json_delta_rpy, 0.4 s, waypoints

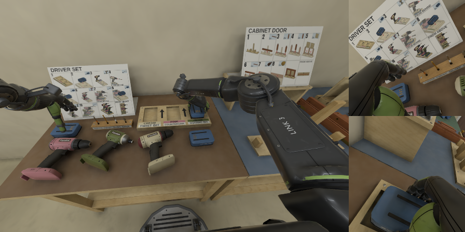R 627 -188 63, 24 -2 -97, -2 -100 1, 70, tips 16 4 125, 21 89 126, 4 89 125, -13 89 121, -28 90 109. L 464 379 198, -1 0 -100, -99 -16 1, 96, tips 15 12 123, 21 -106 124, 4 -106 125, -13 -107 122, -28 -104 102. Base. Camera 104 -6 540, 70 -7 -71, -9 -100 0

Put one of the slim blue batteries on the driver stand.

{"right": {"position": {"x": 9.4, "y": 0.1, "z": 2.0}, "rotation": {"roll": 0.3, "pitch": -3.2, "yaw": 2.0}, "grip": 0.57, "thumb": {"thumb_x": -0.5, "thumb_y": 38.7, "thumb_z": -6.0}, "index": {"index_x": -0.2, "index_y": -20.5, "index_z": -1.2}, "middle": {"middle_x": 0.3, "middle_y": -11.4, "middle_z": -1.2}, "ring": {"ring_x": 0.7, "ring_y": -6.3, "ring_z": -0.1}, "little": {"little_x": 1.0, "little_y": -1.0, "little_z": 0.0}}, "left": {"position": {"x": -0.2, "y": 0.3, "z": -0.2}, "thumb": {"thumb_x": -0.1, "thumb_y": -0.1, "thumb_z": 0.0}, "index": {"index_x": 0.0, "index_y": 0.1, "index_z": 0.0}, "middle": {"middle_x": 0.0, "middle_y": 0.1, "middle_z": 0.0}, "ring": {"ring_x": 0.0, "ring_y": -0.1, "ring_z": 0.0}, "little": {"little_x": 0.0, "little_y": 0.1, "little_z": 0.0}}, "base": {"forward": -0.1, "left": 0.1, "turn_left": 0.0}}
